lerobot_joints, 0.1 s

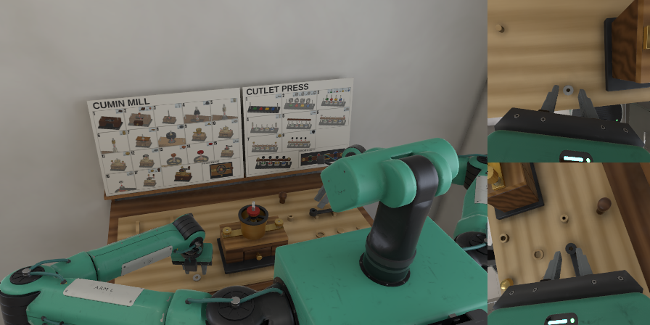R joints 88 50 -97 95 -74 59 -43, 634 -204 87, 7 46 -88, 99 -16 0, 30. L joints 85 65 -101 129 -113 70 50, 480 271 50, 24 -8 -97, -30 -95 0, 40. Torso joints 647. Camera -290 343 932, 80 -23 -55, -27 -96 0
{"right_j1.pos": 87.6, "right_j2.pos": 50.0, "right_j3.pos": -97.4, "right_j4.pos": 94.7, "right_j5.pos": -73.8, "right_j6.pos": 59.1, "right_j7.pos": -42.7, "right_grip.pos": 27, "left_j1.pos": 84.8, "left_j2.pos": 65.4, "left_j3.pos": -101.0, "left_j4.pos": 128.7, "left_j5.pos": -112.9, "left_j6.pos": 69.6, "left_j7.pos": 50.0, "left_grip.pos": 36, "t1.pos": 646.9}

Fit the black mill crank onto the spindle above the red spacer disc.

{"right_j1.pos": 85.7, "right_j2.pos": 50.0, "right_j3.pos": -96.5, "right_j4.pos": 91.4, "right_j5.pos": -71.2, "right_j6.pos": 60.9, "right_j7.pos": -51.7, "right_grip.pos": 27, "left_j1.pos": 84.8, "left_j2.pos": 65.5, "left_j3.pos": -101.0, "left_j4.pos": 128.7, "left_j5.pos": -113.0, "left_j6.pos": 69.6, "left_j7.pos": 50.0, "left_grip.pos": 36, "t1.pos": 647.0}
